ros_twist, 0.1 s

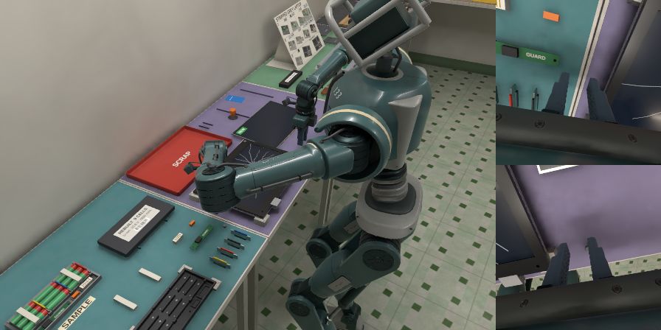R 290 -261 63, 0 -1 -100, -8 -100 1, 26. L 413 199 64, 0 0 -100, -8 -100 0, 26. Base. Camera -59 1031 937, 33 -73 -60, -92 -40 -1

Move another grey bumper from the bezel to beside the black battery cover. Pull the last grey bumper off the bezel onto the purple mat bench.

right_twist: {linear: {x: 0.213, y: 0.061, z: 0.029}, angular: {x: 0.00, y: 0.00, z: 0.00}}
right_gripper: {position: 0.026}
left_twist: {linear: {x: 0.181, y: -0.131, z: 0.034}, angular: {x: 0.00, y: 0.00, z: 0.00}}
left_gripper: {position: 0.026}
cmd_vel: {linear: {x: 0.000, y: 0.000}, angular: {z: 0.00}}
